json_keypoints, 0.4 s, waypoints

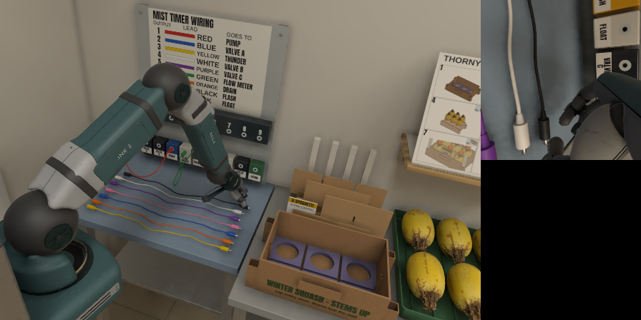R 677 -96 24, 24 -52 -82, 83 55 -10, 9, tips 18 30 106, 18 65 108, 7 44 74. Camera -190 -500 779, 76 39 -52, 50 -86 9
{"arm": {"points": [648.1, -33.7, 122.1, 665.1, -104.4, 25.5, 689.5, -88.3, 22.5], "thumb": [17.7, 29.8, 106.0], "index": [17.9, 64.6, 107.9], "middle": [6.6, 43.7, 73.9]}}

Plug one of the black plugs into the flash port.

{"arm": {"points": [652.9, -28.7, 98.8, 672.8, -99.7, 3.0, 696.8, -83.4, 0.3], "thumb": [18.3, 29.8, 106.8], "index": [17.9, 64.6, 107.8], "middle": [6.6, 43.7, 74.0]}}
